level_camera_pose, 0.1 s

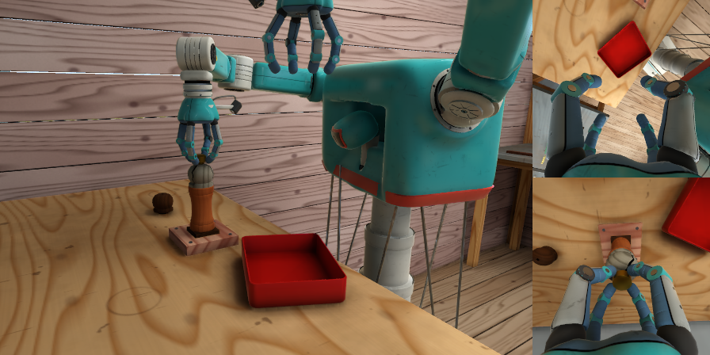R -143 155 824, 0 100 -1, -28 -1 -96, 26, tips 0 -19 123, 20 0 123, 0 21 124, -20 0 123. L 57 -29 629, 0 100 0, -27 0 96, 72, tips 0 43 123, 43 0 123, 0 -43 123, -43 0 123. Camera 349, 0 24 97, 100 -1 0
R464539456500600499472499404026t500500500i500500500m500500500r500500500 L514493407500600500473500596072t500500500i500500500m500500500r500500500

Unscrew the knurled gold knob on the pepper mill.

R464539456500600499471499404037t500494500i505500500m500506500r495500500 L514493407500600500473500596073m500501500
